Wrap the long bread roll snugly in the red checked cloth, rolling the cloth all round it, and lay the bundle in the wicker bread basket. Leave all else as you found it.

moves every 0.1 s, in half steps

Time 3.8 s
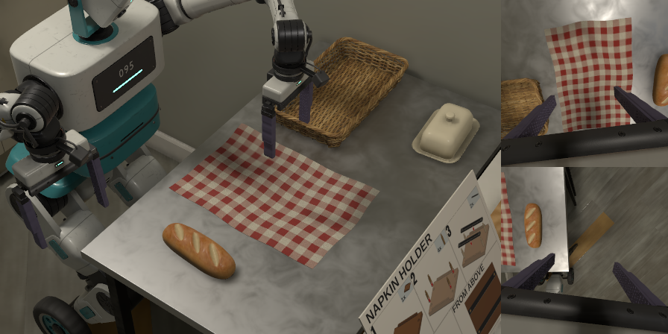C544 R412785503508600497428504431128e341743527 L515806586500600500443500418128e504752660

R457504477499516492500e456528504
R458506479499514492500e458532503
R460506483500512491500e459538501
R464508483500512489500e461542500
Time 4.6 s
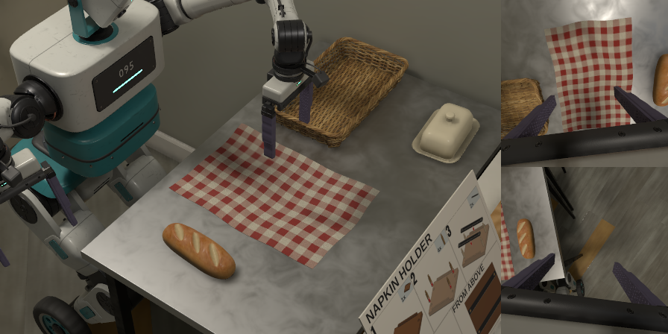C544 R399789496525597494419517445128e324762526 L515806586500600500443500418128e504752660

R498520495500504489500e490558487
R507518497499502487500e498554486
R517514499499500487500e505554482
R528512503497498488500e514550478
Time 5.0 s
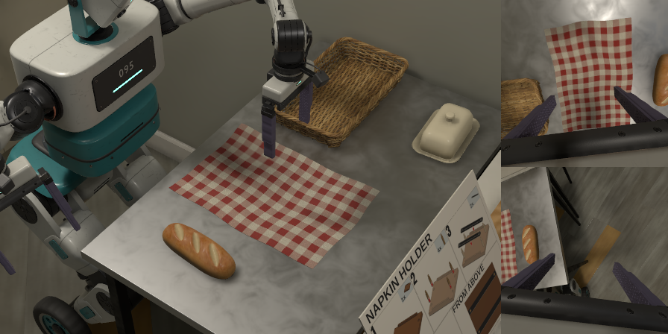C544 R401793496534594492420525445128e323775523 L515806586500600500443500418128e504752660

R536508506498496490500e524544476
R545506508498492490500e534542472
R556506512500490489500e543542470
R571506521504488489500e555532467 Le499496503
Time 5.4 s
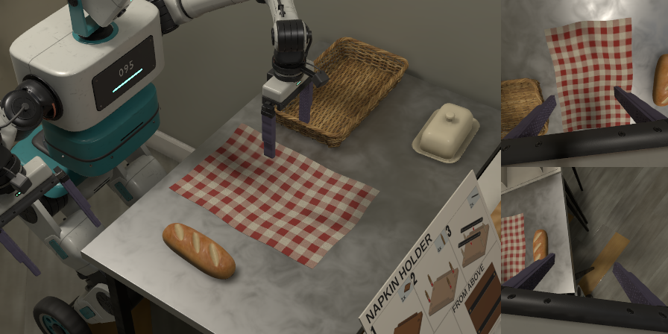C544 R412794498542591494426530440128e331785517 L515806586500600500443500418128e504751660

R584512531510486493500e566522466 Le497498499
R597514542514482498500e581516462
R597518551516480502500e584504467
R590520554518480505500e576494475
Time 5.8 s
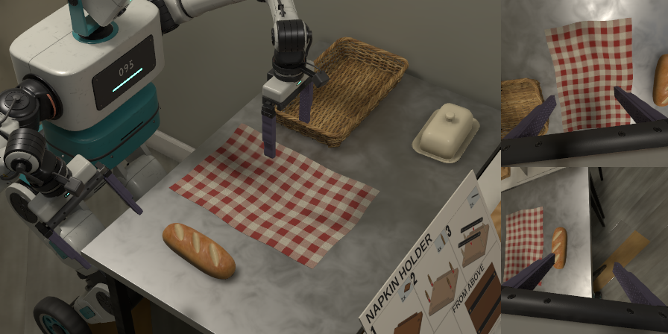C544 R432798508541591510434537435128e348788510 L515806586500600500443500418128e504750660

R582518557515480509500e577486481 Le498500501
R576516558511482510500e575478486 Le502510499
R569514557508484512500e571474492
R560512552504486514500e571464497
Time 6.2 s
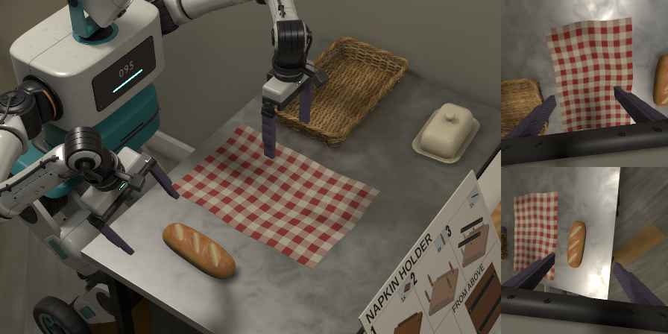C544 R449801521530593522440536429128e365784506 L515806586500600500443500418128e504752660

R554510548500490515500e564458502
R546510545496492515500e560458506
R539508539493492514500e552458510
R534506531493494514500e550456513
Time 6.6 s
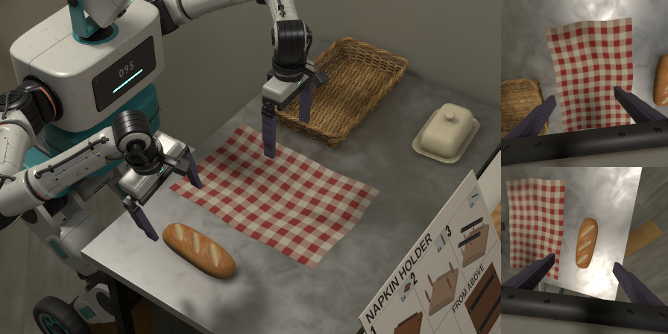C544 R458803530517596520441526424128e379774508 L515806586500600500443500418128e504752660

R528506525490498513500e544456515
R524506520488500512500e539456518
R520504515490500511500e535458519
R517502510489500509500e530462519
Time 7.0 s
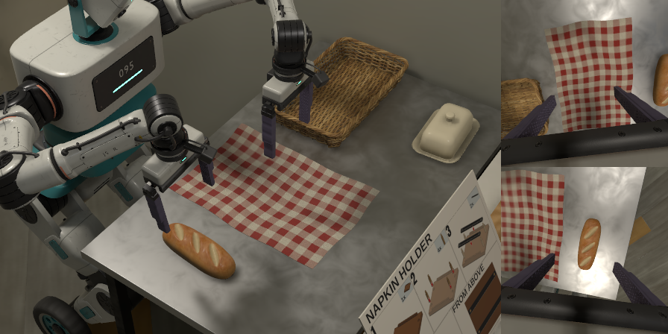C544 R463804534507599512439514422128e388764512 L515806586500600500443500418128e504752660

R513500505488502508500e528466518
R510498502490502507500e521468517
R509498500490502507500e516472517
R506500499492504506500e514476516
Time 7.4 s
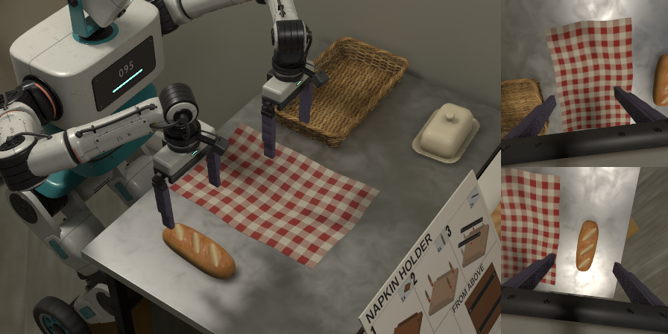C544 R466804535502600504437504422128e393757516 L515806586500600500443500418128e504752660

R504500500493504503500
R504498498495502502500
R502498499496500502500e505488506
R502500499498500501500
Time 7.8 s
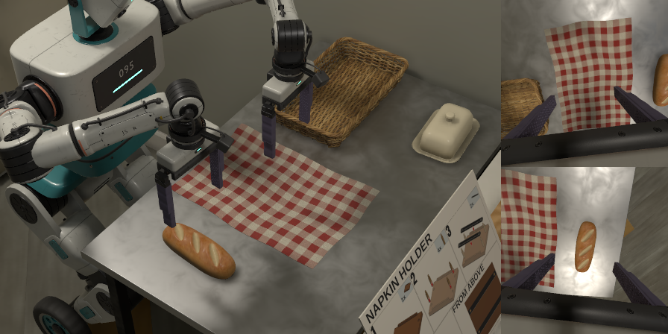C544 R466804535500600500436500423128e395754518 L515806586500600500443500418128e504752660

R500500500
hold
hold
R500512500500500500497 L494504520500500500493
R500524500 L486506541500500500478
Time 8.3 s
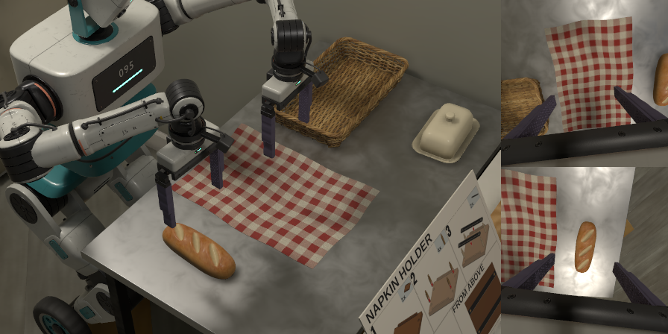C544 R466805534500600500436500423128e395754518 L514806588500600500443500418128e505752662

R500540500500500500489 L480508564500502500500
R500552500500500500480 L473512582500502500464e516498585
R497562499 L470516590501502502500e513502593
R498566501500502500486 L471514592501502502485e508506591
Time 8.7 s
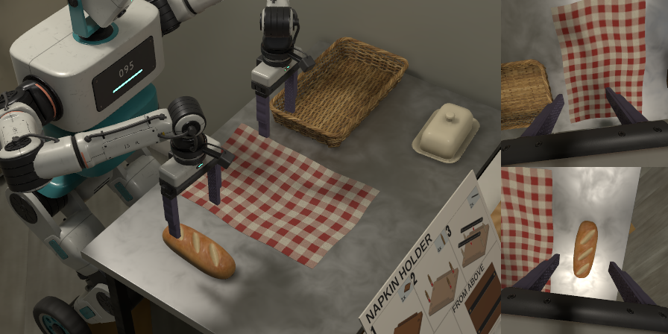C544 R466816534500600500436500423108e394759516 L509809605500600499442500418092e508752680

R499568498 L471514592e502510589
R499568498 L469514593501502502485e500516588
R500564500 L469514593e494518586
R500558500 L471514592503502501486
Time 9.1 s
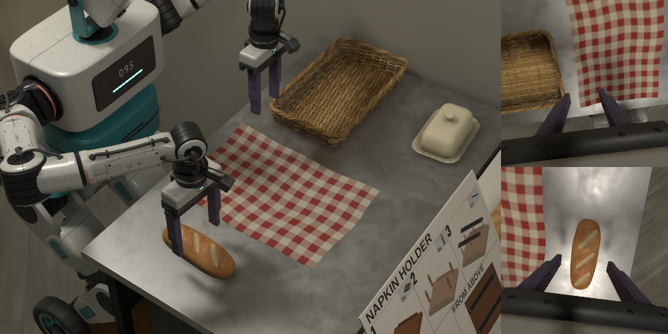C544 R466831534500600500435500424100e394765513 L502812625500600499441499419062e508755700

R500548500 L470516590
R500538500 L472514585503502501494
R500528500 L478510569
R500522500 L485506546501502502500
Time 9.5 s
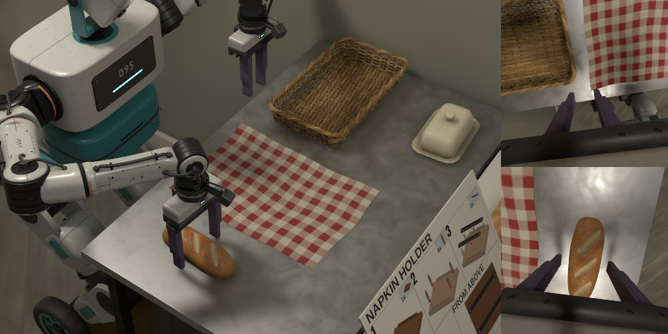C544 R466840534500600500435500424100e394769512 L496815643500600499440500420042e504761717

R500512500e500498500 L493504523
R500504500
L501500502
R500500500500500500460
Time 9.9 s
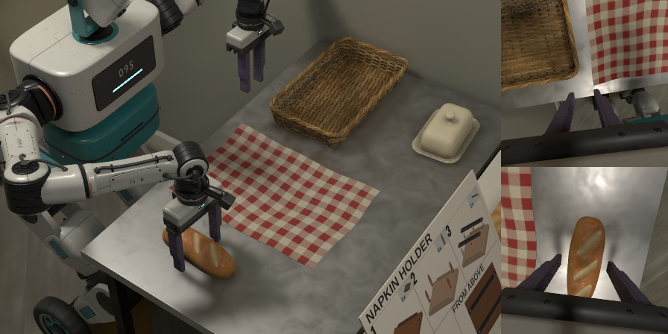C544 R466842534500600500435500424100e394769512 L495816646500600499439500420042e503763719

R500500500500500500460
R500500500500500500460
R500500500500500500463
hold
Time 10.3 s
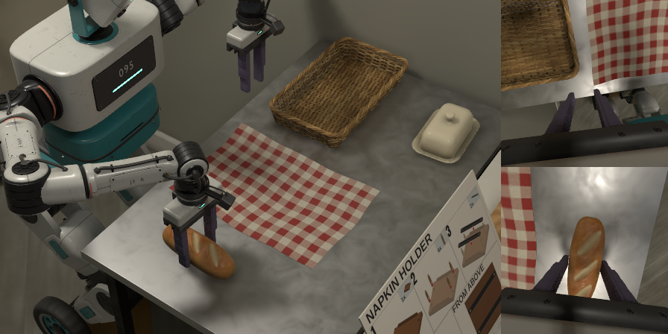C544 R466842534500600500435500424068e394769512 L495815646500600500439500420042e503763719

hold
hold
hold
hold
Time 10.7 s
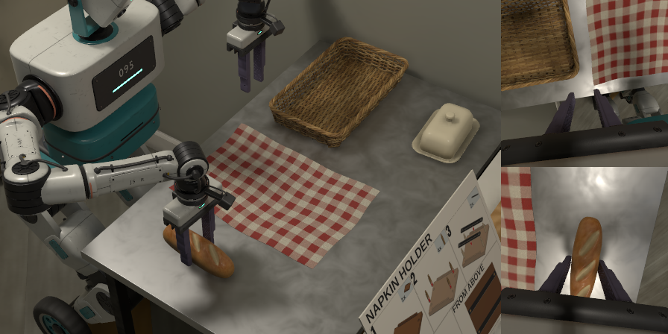C544 R466842534500600500435500424057e394769512 L495815646500600500439500420042e503763719

R500498500500500500492
hold
hold
hold
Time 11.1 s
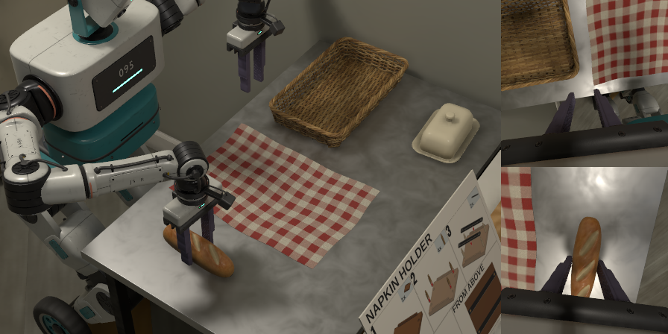C544 R466841534500600500435500424054e394769512 L495815646500600500439500420042e503763719

hold
R500486500500492500507
R500468500500484500500
R502450499500474500500
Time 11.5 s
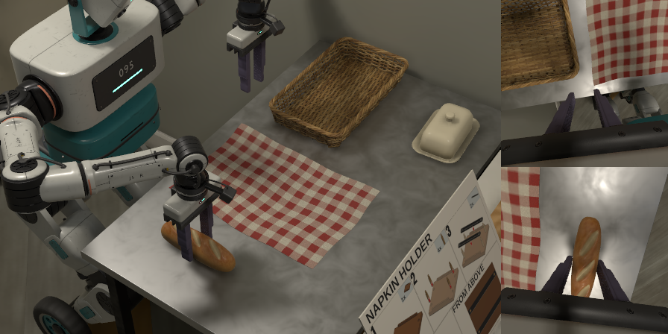C544 R466838534500600500440500420053e394768513 L495815646500600500439500420042e503763719

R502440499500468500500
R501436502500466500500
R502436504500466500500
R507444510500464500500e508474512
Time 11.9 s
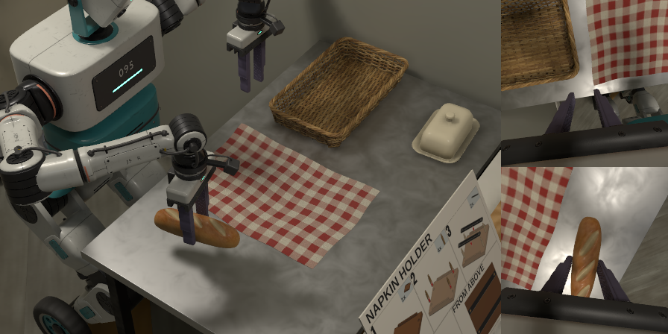C544 R467823535500600500466500406054e394764514 L495816646500600500439500420042e503763719

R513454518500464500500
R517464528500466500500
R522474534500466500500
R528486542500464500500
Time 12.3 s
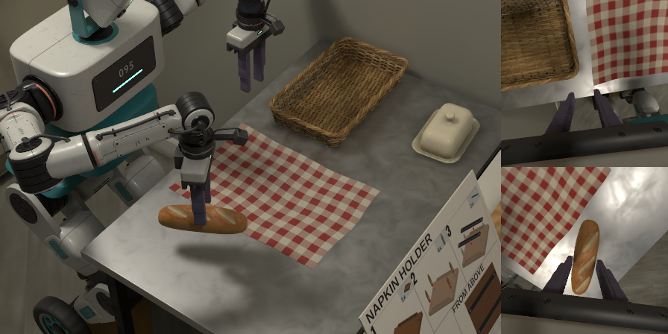C544 R471815541500600500493500400051e399760517 L495815646500600500439500420042e503763719

R533494549500464500510
R534500551500468500500
R520500530500482500500
R506500508500494500493
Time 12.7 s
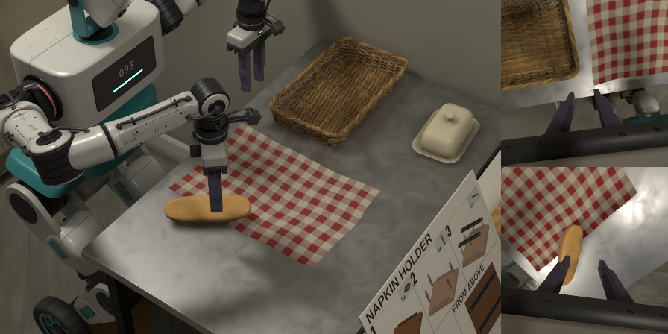C544 R476815550500600500512500401062e408760522 L495816646500600500439500420042e503763719

hold
hold
R500500500500500500500
hold
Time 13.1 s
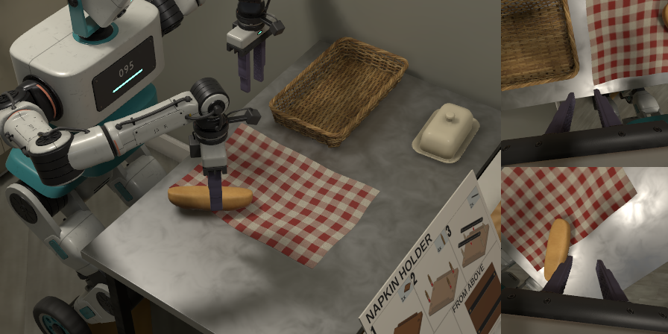C544 R476815550500600500512500401052e408760522 L495815646500600500439500420042e503763719

hold
hold
hold
R496504521494502501540
